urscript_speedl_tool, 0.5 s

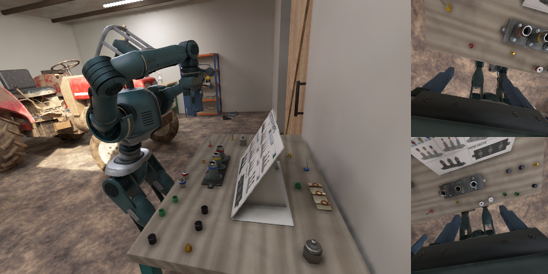R -57 168 759, 0 100 0, -29 0 -96, 87. L -65 260 1098, 0 100 0, -25 0 -97, 110. Base. Camera 495, -3 35 93, 100 9 0

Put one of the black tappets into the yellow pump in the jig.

speedl(in_tool([-0.034, 0.228, 0.065, 0.00, 0.01, 0.21]), a=5) # right
rq_move(147) # right
speedl(in_tool([0.000, 0.000, 0.000, 0.00, 0.00, 0.00]), a=5) # left
rq_move(0) # left
set_base([0.000, 0.000, 0.000])
